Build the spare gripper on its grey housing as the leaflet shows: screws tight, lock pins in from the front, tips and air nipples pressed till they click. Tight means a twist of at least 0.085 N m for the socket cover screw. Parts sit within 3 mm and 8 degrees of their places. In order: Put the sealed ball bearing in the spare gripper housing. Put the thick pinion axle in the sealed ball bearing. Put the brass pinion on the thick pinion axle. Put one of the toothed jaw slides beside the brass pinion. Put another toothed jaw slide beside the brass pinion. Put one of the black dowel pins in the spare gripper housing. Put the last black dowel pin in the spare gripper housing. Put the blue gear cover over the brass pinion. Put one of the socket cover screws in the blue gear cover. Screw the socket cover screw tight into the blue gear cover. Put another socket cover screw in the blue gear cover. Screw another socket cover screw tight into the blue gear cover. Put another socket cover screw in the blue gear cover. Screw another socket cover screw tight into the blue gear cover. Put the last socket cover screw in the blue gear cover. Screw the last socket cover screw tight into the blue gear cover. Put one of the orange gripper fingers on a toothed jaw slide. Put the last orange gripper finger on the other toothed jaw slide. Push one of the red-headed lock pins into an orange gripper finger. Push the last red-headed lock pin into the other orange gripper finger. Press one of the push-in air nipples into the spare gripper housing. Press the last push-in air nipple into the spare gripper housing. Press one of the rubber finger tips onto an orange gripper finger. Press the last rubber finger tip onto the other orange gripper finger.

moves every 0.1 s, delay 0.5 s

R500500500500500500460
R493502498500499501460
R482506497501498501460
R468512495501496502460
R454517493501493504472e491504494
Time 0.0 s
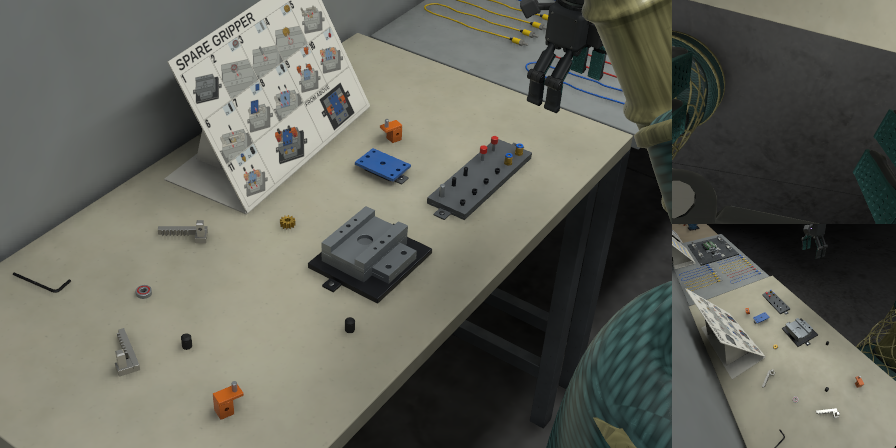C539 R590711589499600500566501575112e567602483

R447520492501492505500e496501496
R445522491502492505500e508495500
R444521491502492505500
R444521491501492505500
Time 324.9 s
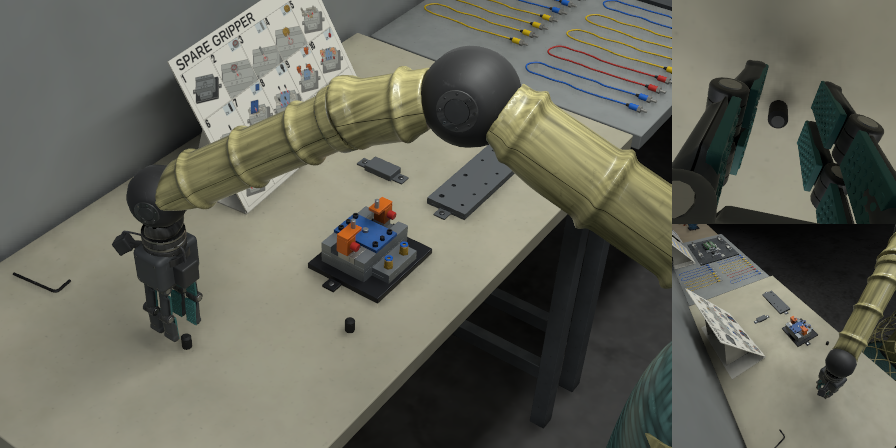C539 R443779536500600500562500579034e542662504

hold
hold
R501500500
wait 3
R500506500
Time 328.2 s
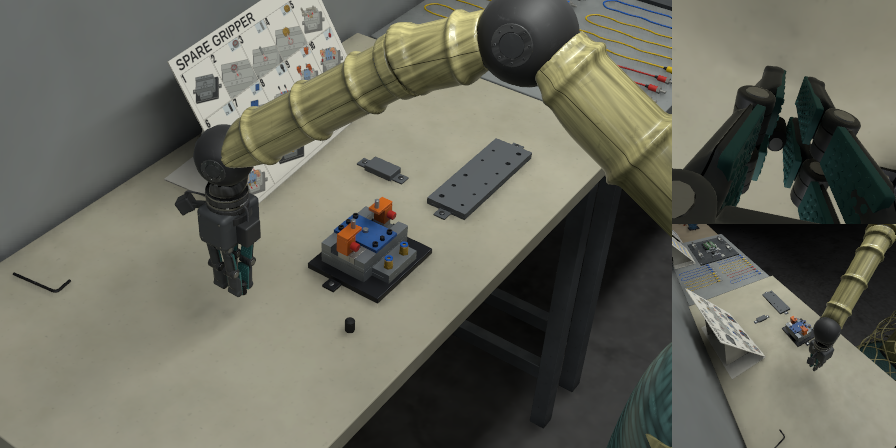C539 R467771553499600500562500579011e558648515

R542484530
R537486526e532491513
R527493518e522495510
R516501511
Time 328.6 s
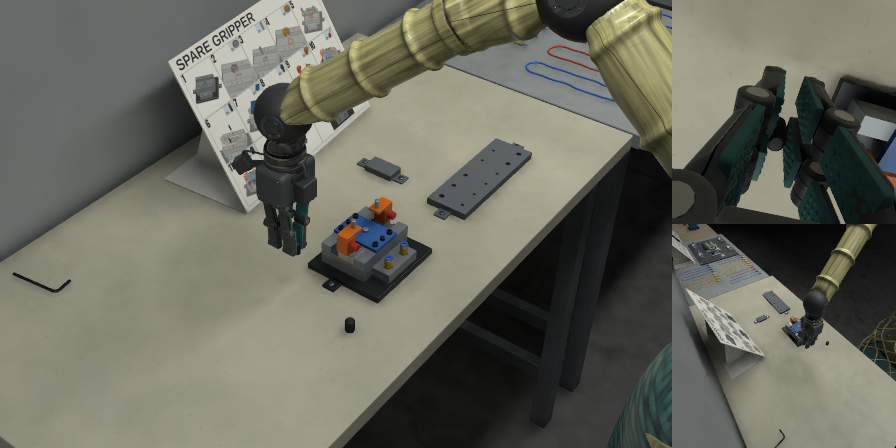C539 R485764565499600500562500579011e575638523

R506505505
R501505501
hold
hold
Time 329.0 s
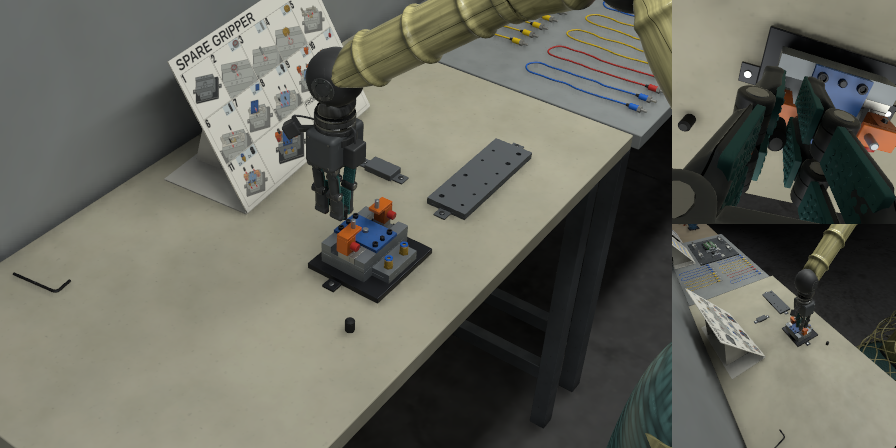C539 R505756579499600500562500579011e590632529

hold
hold
hold
hold
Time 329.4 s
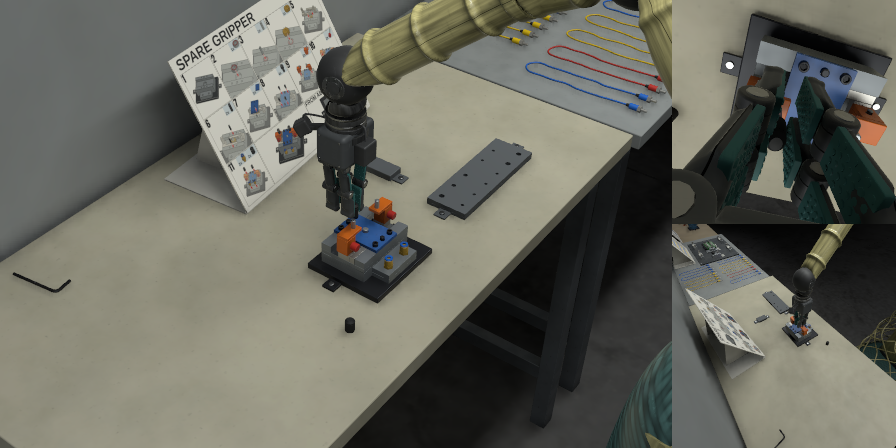C539 R507758582500600500562500579012e593632531

hold
hold
R500504499
R500508499
R500510499
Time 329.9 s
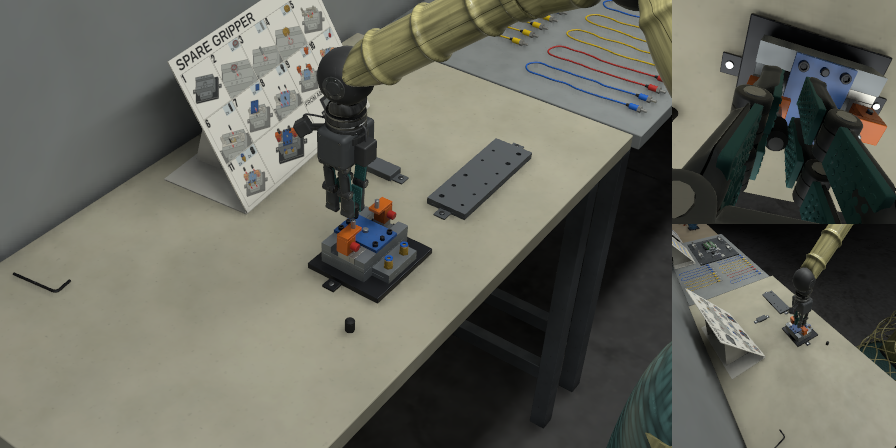C539 R508758582500600500562500579014e593633531

R500510499
R500511499
R500512500
R500511500
R500511499
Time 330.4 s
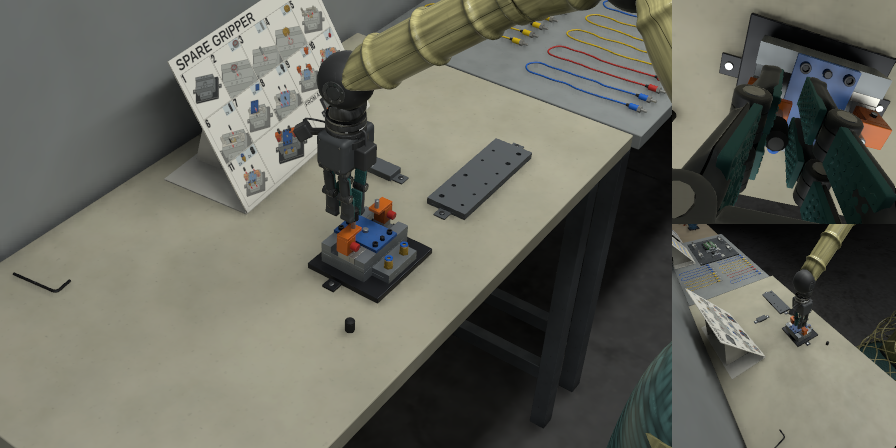C539 R507760581500600500562500579014e592633532

R500508500
R500504500
R500499499
R500495499
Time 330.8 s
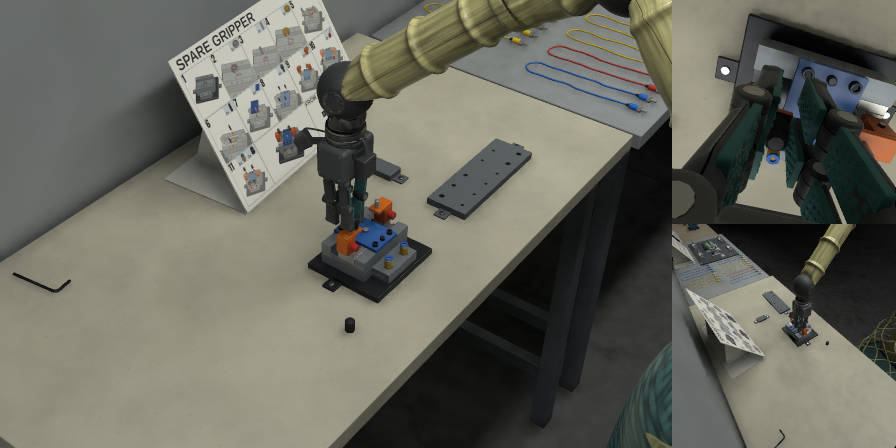C539 R507764581500600500562500579014e591635532

hold
R500496500
hold
hold
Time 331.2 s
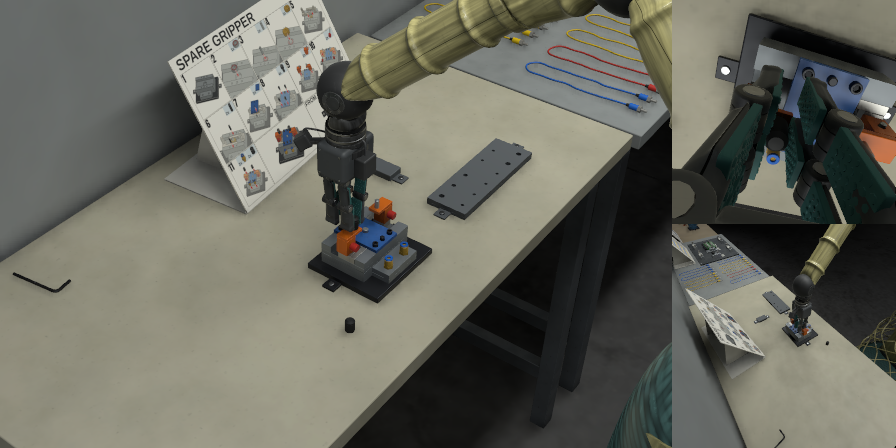C539 R507764581500600500562500579014e591636533

R500497500
R500498500
R500500500
R500501500500500500511
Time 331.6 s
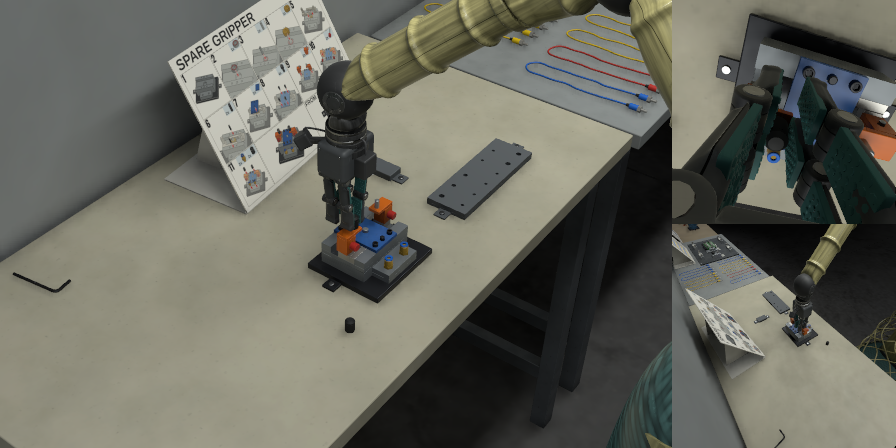C539 R508763581500600500562500579014e591635532

hold
R500501499
hold
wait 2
R500495500
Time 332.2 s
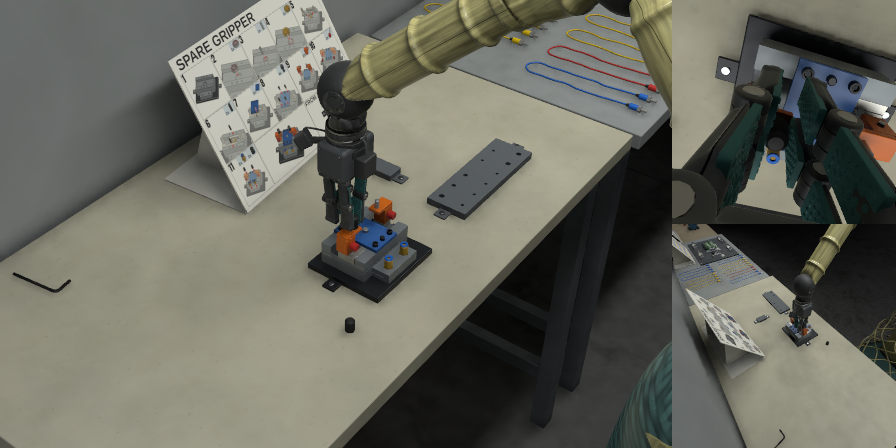C539 R507764581500600500562500579014e591635532

R500489500
R500480499
R500475497500500500509
R499477484
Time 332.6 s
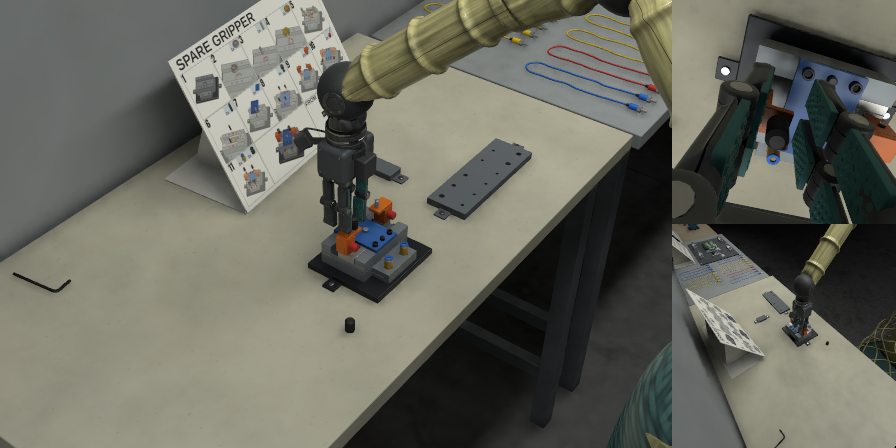C539 R507764581500600500562500579025e591635532

R498486469e505483485
R497504457
R497522451
R497532448
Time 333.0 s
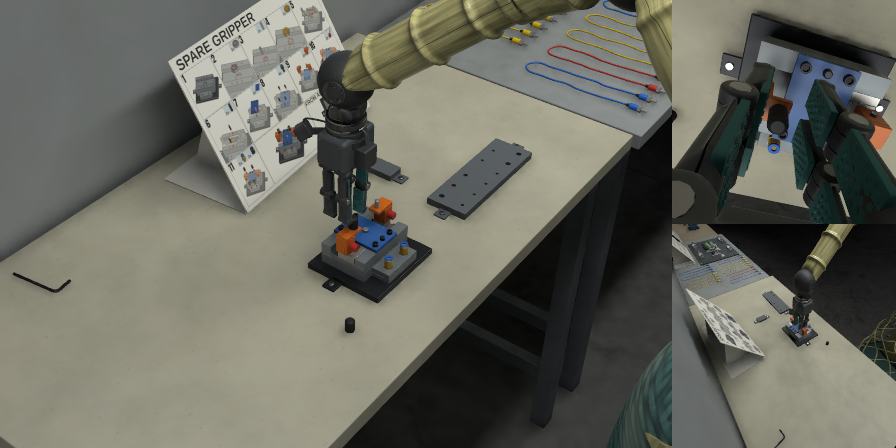C539 R507758581500600500562500579025e592633531

R496532451
R498533460
R499534472
R499529486
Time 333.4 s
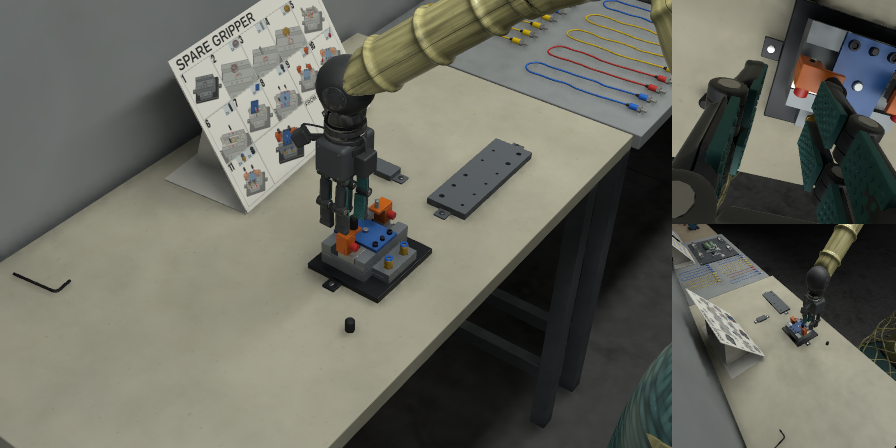C539 R507756566500600501562500579034e593626525

R499521496
R500512499
R501507499
hold
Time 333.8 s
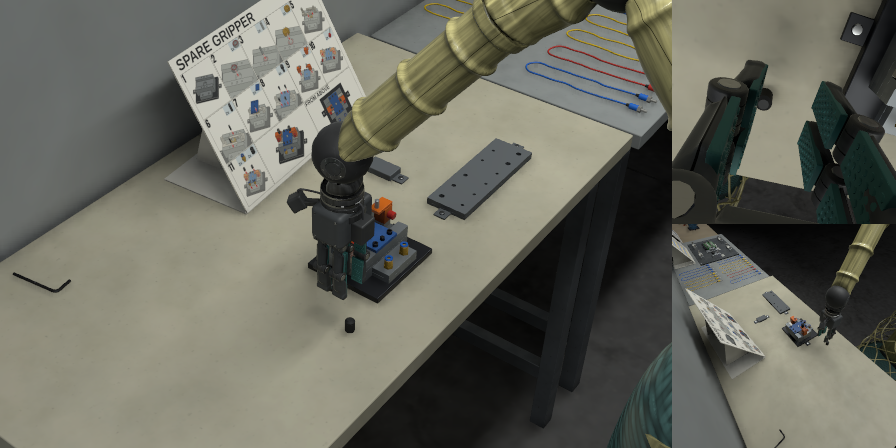C539 R506771547500600501562499579034e584625517

hold
hold
hold
hold
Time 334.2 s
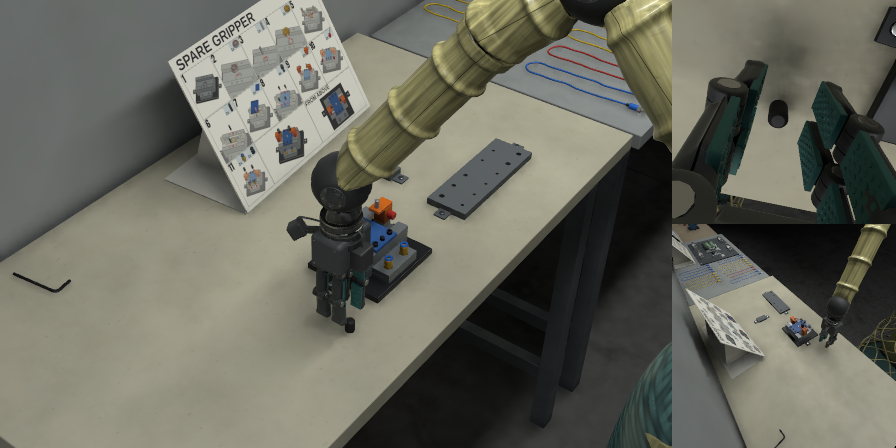C539 R506779545500600500562500579034e578630517

R500506500
R500512500
R500515500
R500513500
R500508500
hold
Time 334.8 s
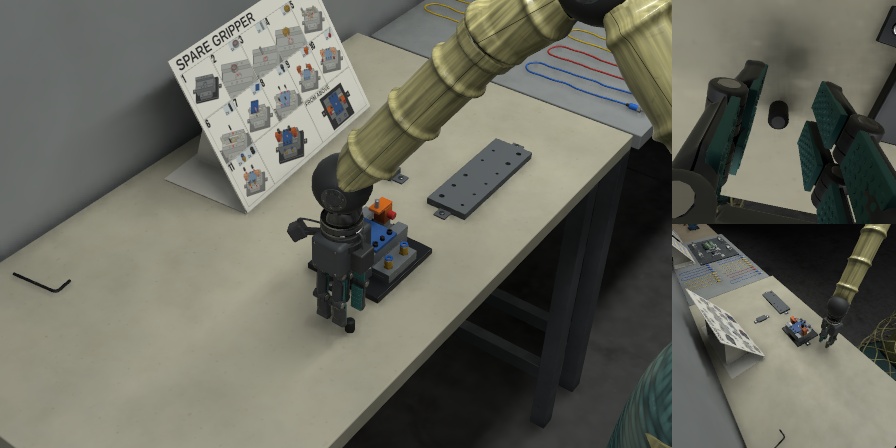C539 R506779545500600500562500579034e578630517

hold
R500499499500500500465
hold
hold
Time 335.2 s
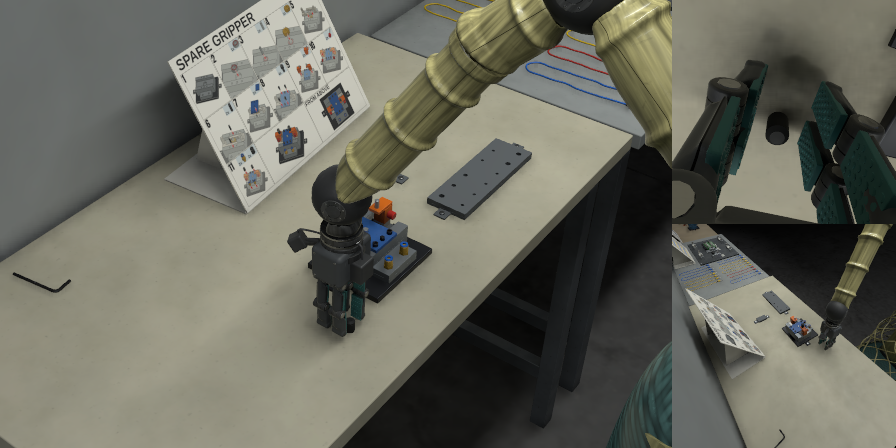C539 R506785545500600500562500579034e575633518

hold
hold
hold
R500495500
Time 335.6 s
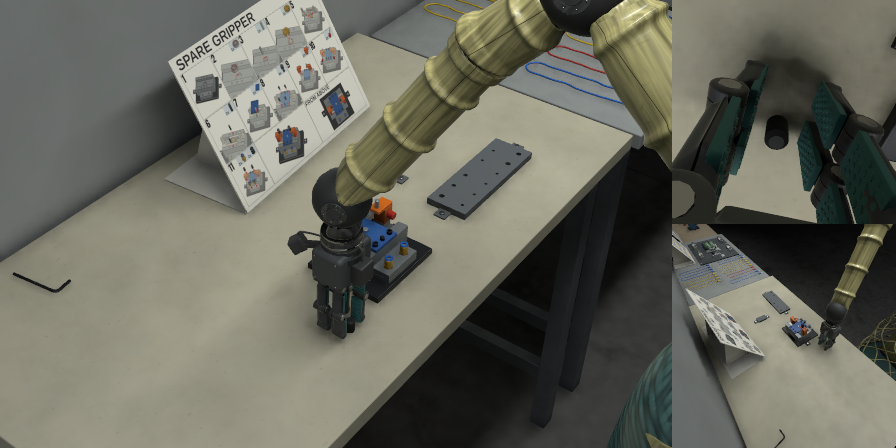C539 R506786545500600500562500579034e575634518

R500488500
R500479500
R500470501e517485498
R502459507
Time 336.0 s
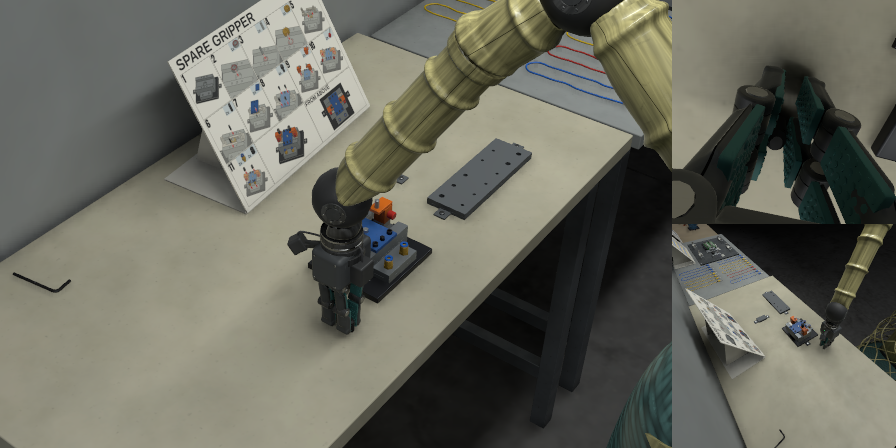C539 R506786545500600500562500579012e575634518

R505451517
R509458534
R512470549
R513478557
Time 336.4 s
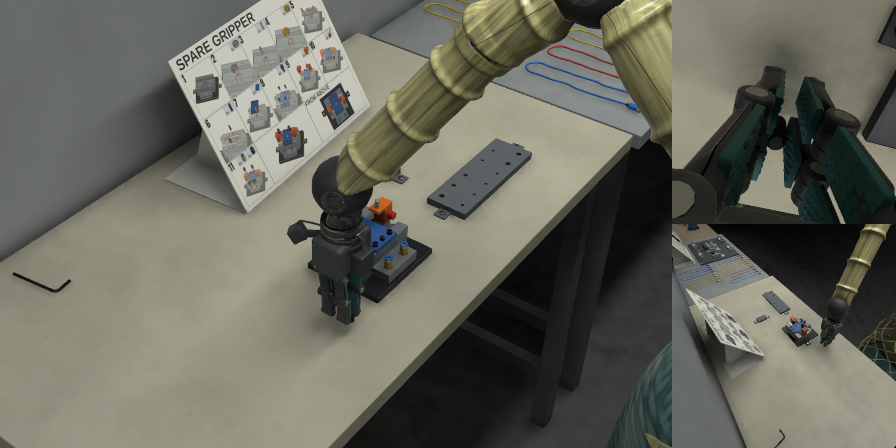C539 R506779545500600500562500579012e577631517

R514479558
R514478557
R514480554e519511522
R512493548
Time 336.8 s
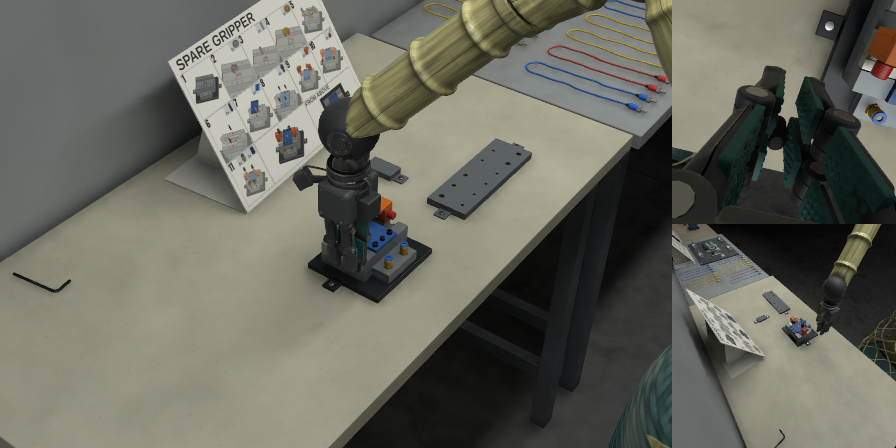C539 R509760556500600500562500579012e589623518

R509509538
R504518521
R501519505
R500513499
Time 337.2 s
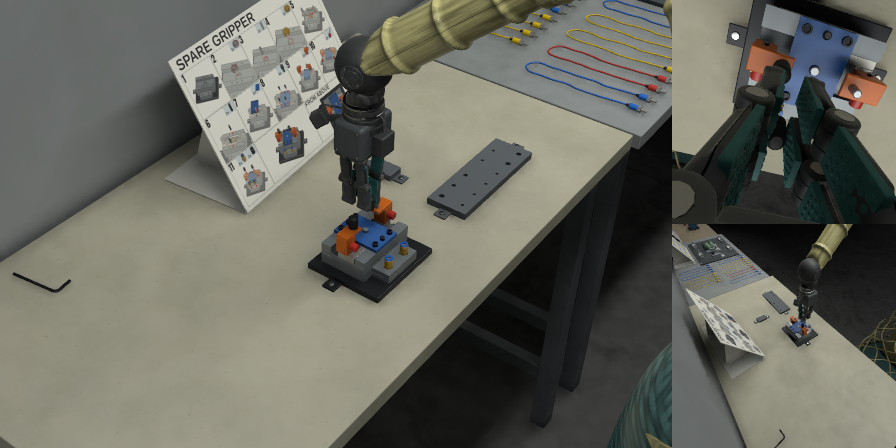C539 R514752578500600499562501579012e599626528

R500508498
hold
hold
hold
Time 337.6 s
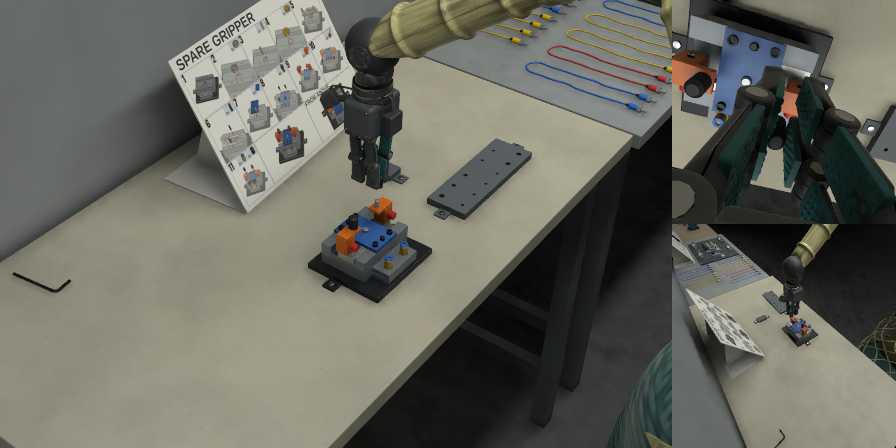C539 R518755595500600499562500579012e602633537

hold
hold
R499505499
R499509499
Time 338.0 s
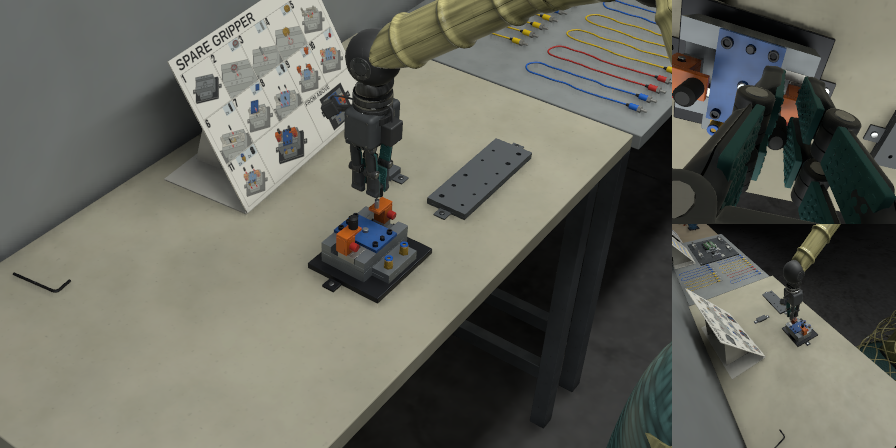C539 R518758595500600500562500579012e601635537

R499510499
R500509500
R501510500
R501511500
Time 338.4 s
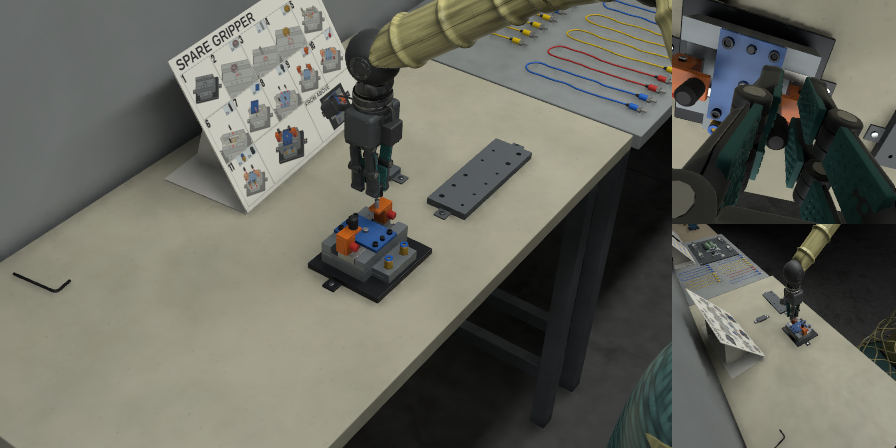C539 R518757595500600500562500579014e601635537

R501511500
R501511500
R501508500
R501503500
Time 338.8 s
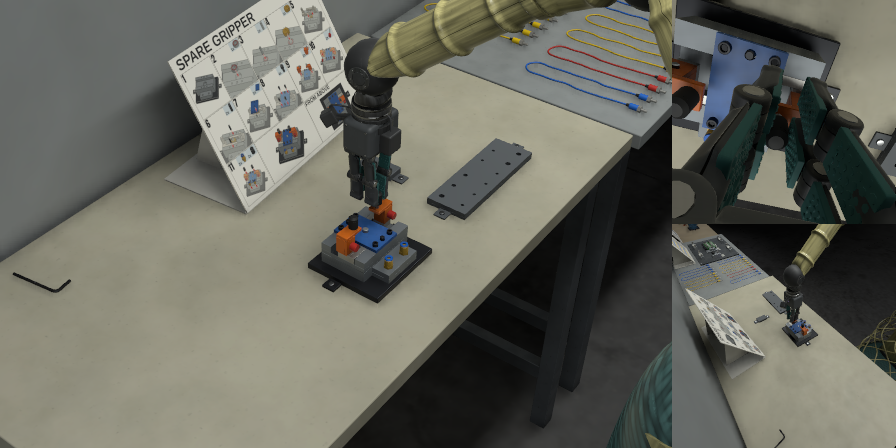C539 R518762595500600500562500579014e599636538

R501499501
R501495500
R500494500
hold
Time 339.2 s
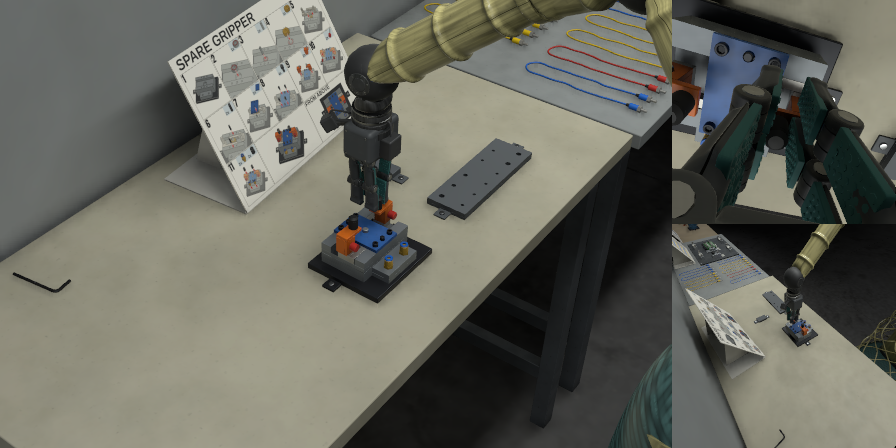C539 R518764594500600501562499579015e598638539

hold
hold
R500499499
R500501499500499500511
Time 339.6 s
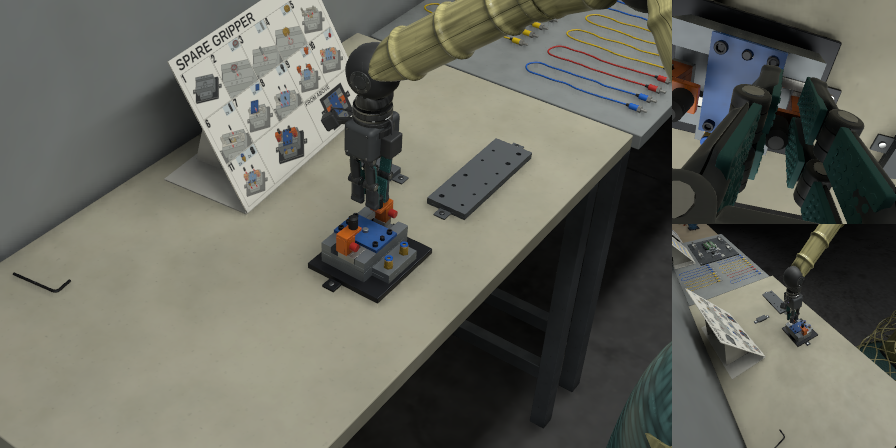C539 R518763595500600500562500579015e599637538

hold
R500501500
hold
hold
hold
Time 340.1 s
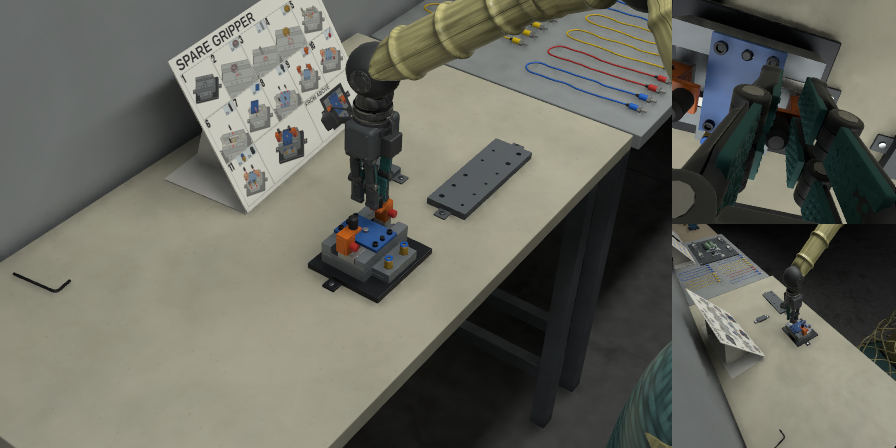C539 R518763595500600500562500579015e599637539

R500490499
R501479498500500500540
R504471490500500500540
R507468481500500500540e515476485
